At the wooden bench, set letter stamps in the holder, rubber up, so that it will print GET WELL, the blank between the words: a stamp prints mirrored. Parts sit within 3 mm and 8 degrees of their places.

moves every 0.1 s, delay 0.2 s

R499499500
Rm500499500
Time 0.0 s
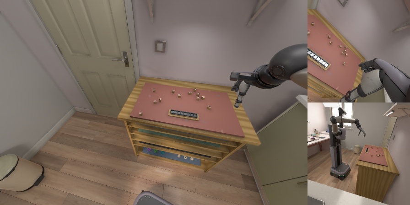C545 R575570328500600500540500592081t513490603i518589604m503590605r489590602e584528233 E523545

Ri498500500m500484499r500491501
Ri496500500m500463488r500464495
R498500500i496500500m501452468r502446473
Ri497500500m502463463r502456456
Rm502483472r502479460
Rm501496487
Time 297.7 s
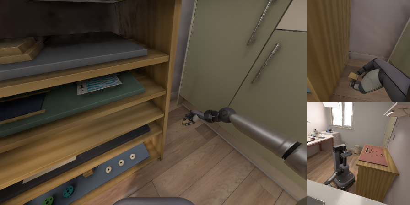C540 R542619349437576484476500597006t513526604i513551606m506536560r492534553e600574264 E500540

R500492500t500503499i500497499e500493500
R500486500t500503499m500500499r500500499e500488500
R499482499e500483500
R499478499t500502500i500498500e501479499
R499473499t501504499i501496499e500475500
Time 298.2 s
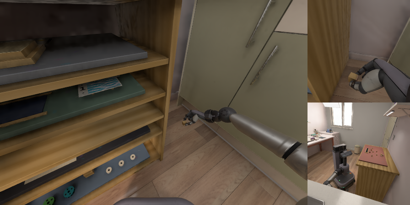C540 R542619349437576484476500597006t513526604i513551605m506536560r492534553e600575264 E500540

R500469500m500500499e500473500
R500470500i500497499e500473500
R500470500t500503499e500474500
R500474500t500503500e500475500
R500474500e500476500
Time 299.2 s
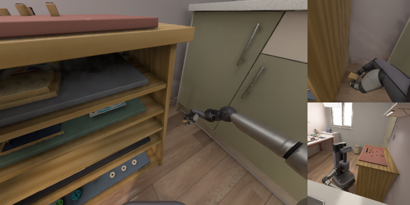C540 R542618349437576484476500597006t513526605i513551605m506536560r492534553e600575264 E500540

R500476499e500477500
R500477500t500505499i501496499e500478500
R500479500m500500499r500501499e500479500
R499478500e500479500
R499478500t500503499e500479500
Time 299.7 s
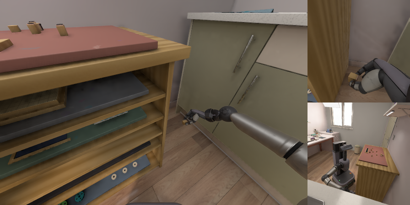C540 R542617349437576484476500597005t513526604i513551606m506536560r492534554e600575264 E500540

R499478500i500497499e500479500
R500479500e500479500
R500477500e500479500
R500478499t500505499i500496499e501479499
R499475499t501506499i501495499m500500499r500500499e501476499
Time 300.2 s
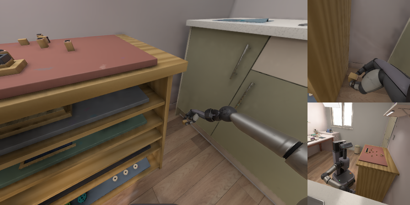C540 R542617349437576484476500597006t513526604i513551605m506536559r492535553e600575264 E500540

R499473499t501507498i501493498m500500498r500500498e500473500
R499473500t501506499e500473500
R500474500i501494498m500500498r500500498e500474500
R500474500t501504499i501495499e500474500
R500474500t500504499i500496499e500474500
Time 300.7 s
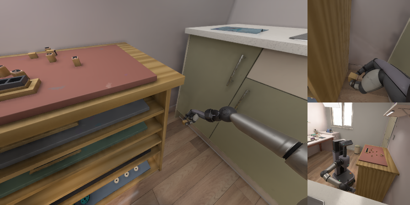C540 R541618349437576484476500597005t513526604i513551605m506537558r492535551e600575264 E500540

R499474500r500500501e500474500
R499473500t500503499i500497499m500500501e500474500
R499472499r500500502e500474500
R499474499m500500502e500474500
R500474499t500502500i500498500e500475500
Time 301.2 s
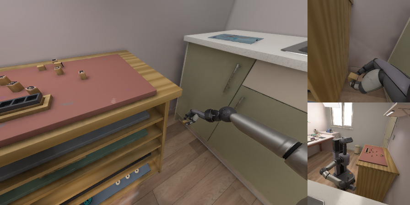C540 R541618349437576484476500597006t513526604i513551605m506537557r492535551e600575264 E500540

R500475500m499500502r500499501e500476500
R500475500e500477500
R499476500r500500501e500477500
R499478500m500500501r500500501e500477500
R499481500e500478501
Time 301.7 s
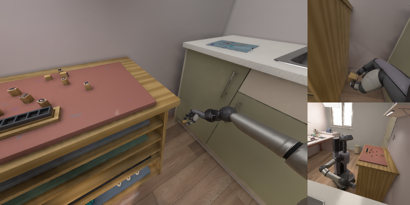C540 R542618349437576484476500597006t513525605i513551606m505537559r492534553e600575264 E500540

R499486500e500482500
R499491499m500500501r500500501
Ri500498499
hold
R500498500
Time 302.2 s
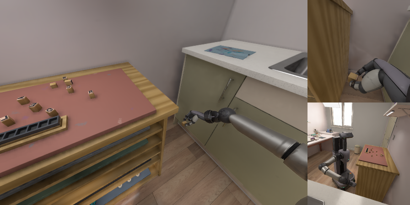C540 R541620349438576484476500597006t513525605i513551606m505536560r492534554e600575264 E500540

hold
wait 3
R499497500
R499494500e500495500
R499490499e500490500
R499485499e500485500
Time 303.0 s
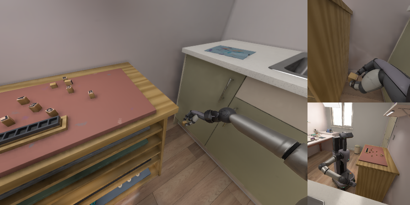C540 R542619349437576484476500597006t513525605i513551606m505537561r492534554e600575264 E500540

R499481499e500481500
R500476500e500478500
R499472500e500475500
R499469500e500474500
R499470499e501474499
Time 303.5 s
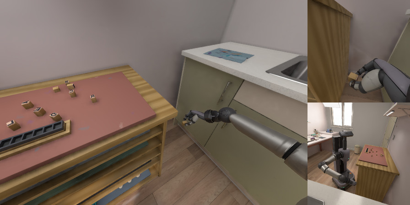C540 R541619349437576484476500597006t513525605i513551606m505537561r492534554e600574264 E500540

R499470499e500473500
R500473499e500474500
R500475500e500475500
R500475500e500476500
R499475500e500476500
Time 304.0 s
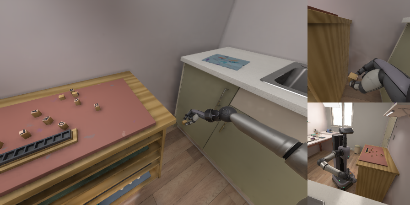C540 R541618348437576484476500597006t513525605i513551606m505537561r492534554e600574264 E500540

R499475500e500476500
R499476500e500476500
R499475500e500476500
R499475499e500476500
R499475499e500476500
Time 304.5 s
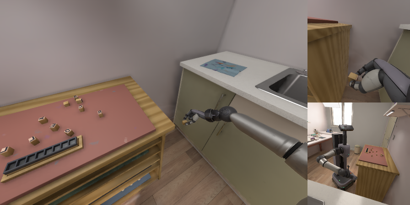C540 R541618349437576484476500597006t513525605i513551606m505537561r492534554e600574264 E500540

R499476499e500476500
R499476500e500477500
R499477500e500478500
R499476500e500478500
R499477499e500478500
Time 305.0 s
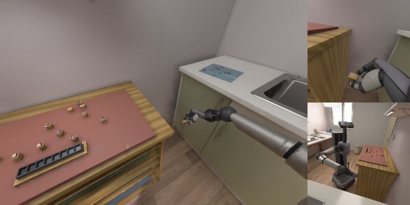C540 R541618349437576484476500597006t513525605i513551606m505537561r492534554e600574264 E500540

R499478499e500479500
R499479499e501480499
R500476500e500477500
R500475500e500476500
R500475500e500476500
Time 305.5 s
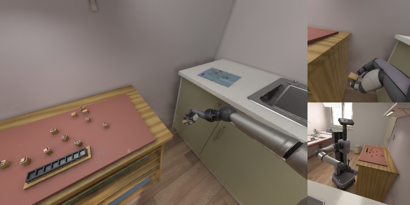C540 R541617349437576484476500597006t513525605i513551606m505537561r492534554e600574264 E500540

R499476499e500477500
R499477499e500478500
R499478499e500479500
R499480500e500480500
R499480500e500480500
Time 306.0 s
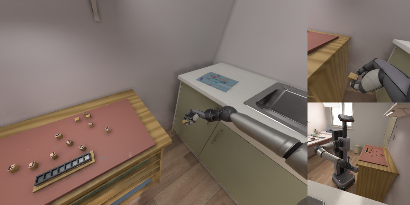C540 R541617349438576484476500597006t513525605i513551606m505537561r492534554e599574264 E500540

R499478500e500479500
R499478499e500479500
R499478499e501479499
R499476499e500477500
R499475500e500477500
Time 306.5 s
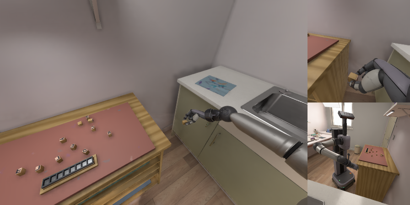C540 R541617349437576484476500597006t513525605i513551606m505537561r492534554e599574264 E500540

R499478500e500478500
R499478500e500478500
R499478499e500478500
R499479499e500479500
R499484499e500481500
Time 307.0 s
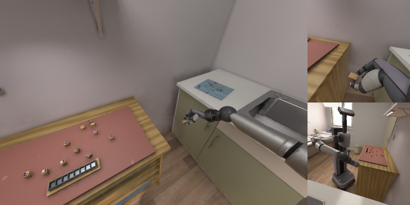C540 R541618349437576484476500597006t513525605i513551606m505537561r492534554e599574264 E500540

R499489500e500486500
R499494500
hold
Re500499500
hold
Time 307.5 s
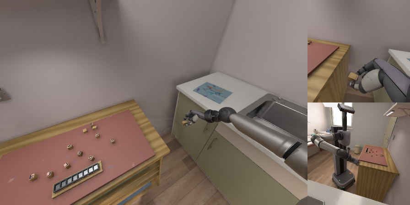C540 R541619349437576484476500597006t513525605i513551606m505537561r492534554e599574264 E500540

hold
B499502503
B495507513
B490513528
B485519542
B481525553
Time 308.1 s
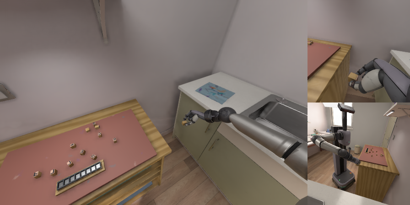C540 R541619348437576484476500597006t513525605i513551606m505537561r492534554e599574263 E500540

B478529562
B476532568
B474533571
B474533571
B476531568
